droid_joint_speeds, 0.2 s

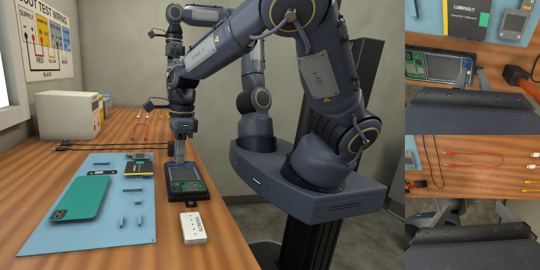R joints -5 -1 -13 91 -20 88 -8, 362 -361 1069, 0 0 -100, 0 -100 0, 110. L joints -3 48 41 102 -52 65 -114, 409 5 850, 0 1 -100, -7 -100 -1, 26. Torso joints 437. Camera 550 571 1085, -33 -90 -27, -94 32 7

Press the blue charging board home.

[0.00, 0.00, 0.00, 0.00, 0.00, 0.00, 0.00, 0.00, -0.11, -0.09, -0.19, -0.13, 0.19, -0.02, 0.84, 0.40, 0.000]
